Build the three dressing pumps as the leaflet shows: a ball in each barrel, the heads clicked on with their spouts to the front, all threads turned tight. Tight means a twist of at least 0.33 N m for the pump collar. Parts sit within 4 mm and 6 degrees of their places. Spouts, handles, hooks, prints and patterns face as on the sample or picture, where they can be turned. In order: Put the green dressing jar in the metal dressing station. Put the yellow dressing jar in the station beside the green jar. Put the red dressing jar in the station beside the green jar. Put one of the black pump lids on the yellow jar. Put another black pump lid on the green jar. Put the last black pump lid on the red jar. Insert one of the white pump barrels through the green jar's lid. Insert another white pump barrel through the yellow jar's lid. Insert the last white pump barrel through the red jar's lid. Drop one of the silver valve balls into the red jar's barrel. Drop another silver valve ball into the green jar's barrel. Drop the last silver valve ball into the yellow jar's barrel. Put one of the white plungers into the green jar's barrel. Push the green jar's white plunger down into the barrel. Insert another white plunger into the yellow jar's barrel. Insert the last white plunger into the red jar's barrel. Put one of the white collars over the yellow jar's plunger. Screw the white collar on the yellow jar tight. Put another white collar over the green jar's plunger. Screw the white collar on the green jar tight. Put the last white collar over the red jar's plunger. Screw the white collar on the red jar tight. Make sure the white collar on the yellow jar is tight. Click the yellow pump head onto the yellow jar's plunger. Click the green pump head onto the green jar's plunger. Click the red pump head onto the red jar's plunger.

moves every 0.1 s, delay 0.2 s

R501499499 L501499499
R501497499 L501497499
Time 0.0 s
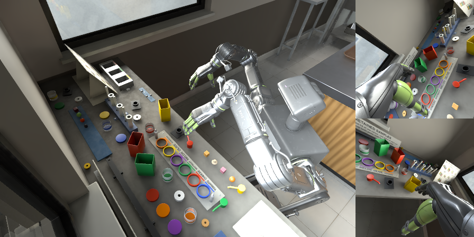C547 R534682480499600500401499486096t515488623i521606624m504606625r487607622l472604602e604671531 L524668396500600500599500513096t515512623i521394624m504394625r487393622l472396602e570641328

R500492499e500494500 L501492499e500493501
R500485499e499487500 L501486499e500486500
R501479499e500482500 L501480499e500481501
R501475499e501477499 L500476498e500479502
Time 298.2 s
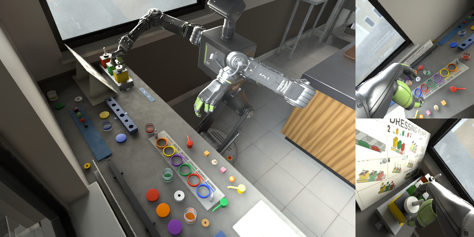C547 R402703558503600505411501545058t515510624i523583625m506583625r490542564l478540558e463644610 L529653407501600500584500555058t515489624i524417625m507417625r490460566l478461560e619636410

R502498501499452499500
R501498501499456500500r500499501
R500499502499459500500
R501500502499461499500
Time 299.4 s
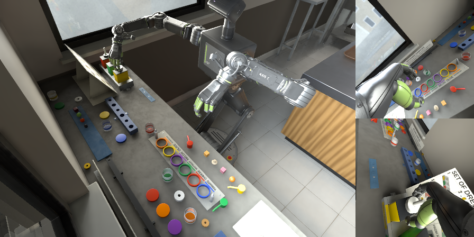C547 R402703559495600501493501400058t515510624i524583625m507583625r490540566l478539559e468653619 L529653407501600500584500555058t515489624i524417625m507417625r490460566l478461560e619636410

hold
hold
hold
hold
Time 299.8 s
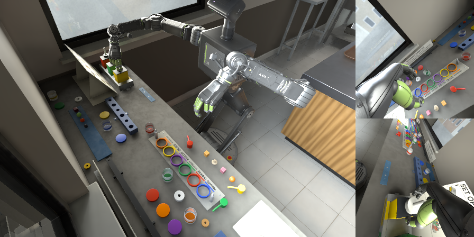C547 R402703559495600500516500401058t515510624i524583625m507583625r490540566l478539559e464653614 L529653407501600500584500555058t515489624i524417625m507417625r490460566l478461560e619636410

hold
hold
R501499500
hold
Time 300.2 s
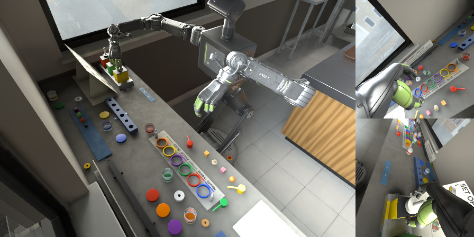C547 R402703559495600500516501401058t515510624i524583625m507583625r490540566l478539559e464653614 L529653407501600500584500555058t515489624i524417625m507417625r490460566l478461560e619636410

hold
R500500500500500498500t500512500i500488500m500488500
R499501499499500496500
Rt500511500i500488500m500488500
R500500500500500499500t500502500i500500499m500499499
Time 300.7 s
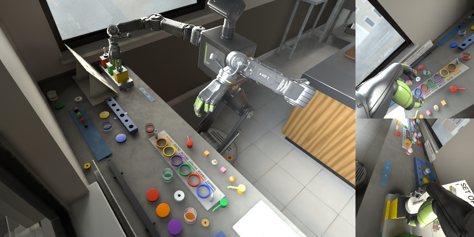C547 R402703559497600500516500401046t515516624i524577626m507578626r490540566l478539559e464653613 L529653407501600500584500555058t515489624i524417625m507417625r490460566l478461560e619636410

Rt501513498i499497499m499496498r500500498l501501498
Rt501523494i499493498m499492496r500500497
Rt501524494i499490498m499489496l501501497
R501499500500502500500t501525493i499486497m500485496r500500497
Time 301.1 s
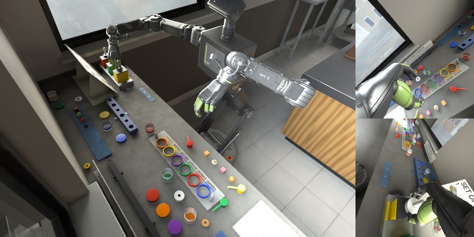C547 R402704559499600499516499401041t515519624i523574625m506575625r490540565l479539558e463653611 L529653407501600500584500555058t515489624i524417625m507417625r490460566l478461560e619636410

R501499500500511500500t501524494r500500497l500500498
R501499500500523500500l500500498
R502499501500534500500r500500497l500500498
R502500501500541501500
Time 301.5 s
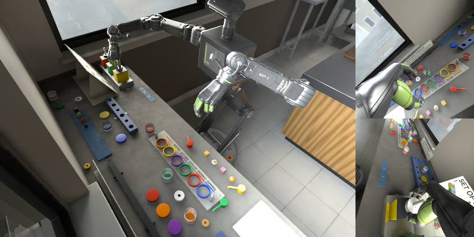C547 R401704559499600499504499400039t515520624i524573625m506575625r490540561l479540555e464653613 L529653407501600500584500555058t515489624i524417625m507417625r490460566l478461560e619636410

R502500500500542501500t503525493r500501497l500501498e518497523
R501500500500539500500
R501500499500538500500
R501500499500539500500r500501499l500501498
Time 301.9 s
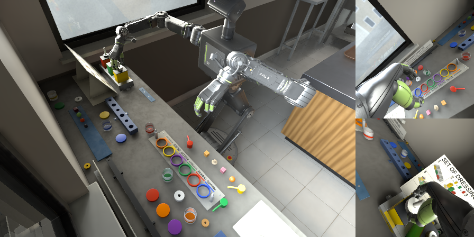C547 R402704559499600500448499415039t514520624i524573625m506575625r490541558l478541553e472653625 L529653407500600500584500555058t515489624i524417625m507417625r490460566l478461560e619636410

R501499499500539500500
R501499499501541500500
R501500499501544501500r500501499
R500500500501546501500e483490477
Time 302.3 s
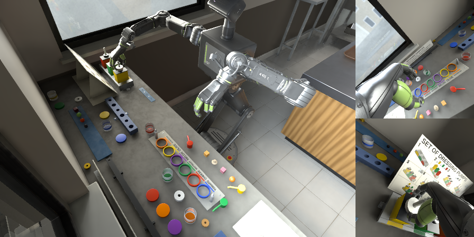C547 R402704558499600501410500457039t514520624i524573625m506575625r490542557l478542551e474653627 L529653407501600500584500555058t515489624i524417625m507417625r490460566l478461560e619636410

R500499500500549500500
R500499500500551500500
R500499500501551501500e477489457
R500499500501551501500
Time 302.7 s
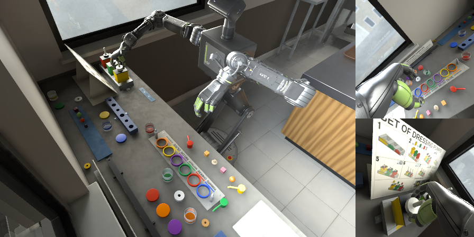C547 R402704558500600501403500526039t514520624i524573625m506575625r490543556l478542551e468649618 L529653407501600500584500555058t515489624i524417625m507417625r490460566l478461560e619636410

R500499500500551500500t504525494
R500499500500551500500e484498452
R500500500501551500500
R501500500500548500500e490499454
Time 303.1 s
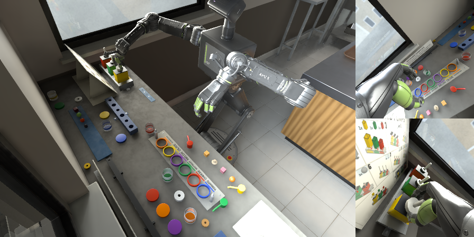C547 R401704558500600501448500586039t515520624i524572625m506575625r490543556l478542551e459647600 L529653407501600500584500555058t515489624i524417625m507417625r490460566l478461560e619636410

R501499500500540500500
R501499500500528500500t503517497i498492499m500491498
R501499500500514500500t500504500i500498500m500498500e499500485
R501498500499501500500t500499500i500501500m500502500
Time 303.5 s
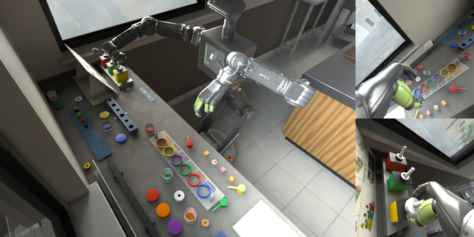C547 R401704558501600501511499599039t515520624i524573625m506575625r490543556l478542551e455646583 L529653407501600500584500555058t515489624i524417625m507417625r490460566l478461560e619636410

R501499500499486500500t500497500i500503500m500503500
R501499501500473500500t500493500i500506500m500506500r500500501l500500501
R501499501500461499500t500491500i500510500m500509500r500500503l500499504
R502499501500453499500t500494500m500505500r500499503l501497504
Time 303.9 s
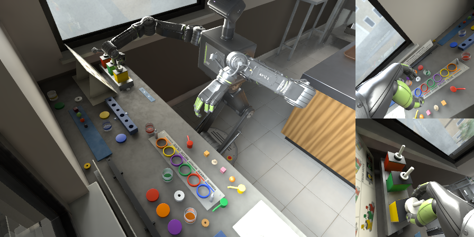C547 R401704557501600500504500600045t515517624i524576625m506578626r490543556l478542551e455646582 L529653407501600500584500555058t515489624i524417625m507417625r490460566l478461560e619636410

R502499501500451500500i499504500r500498507l500499504e512494542
R502499501499450500500i499500500l500500502
R502499501500450499500r500500504l500500502
R502500501500450499500i500499500r500500502e519506542
